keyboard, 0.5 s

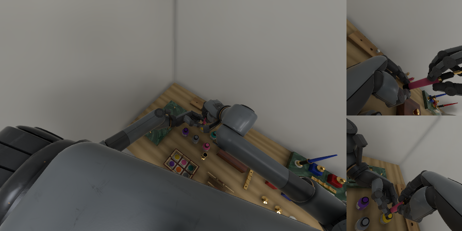R 148 520 288, 0 100 5, -20 -5 98, 5, tips 17 35 123, 24 56 124, 6 58 124, -14 43 57. L 144 593 294, 86 1 -50, -48 -28 -83, 0, tips 16 -36 122, 25 -59 125, 6 -45 63, -14 -43 56. Base. Head 20 60. Camera 730, 0 87 50, 100 0 0

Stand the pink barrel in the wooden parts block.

R> x5 thumb -2 -10 4 index 0 2 1 middle 0 6 4 L> z8 thumb 0 12 1 index 2 -15 1 middle 0 0 2 ring 0 1 2
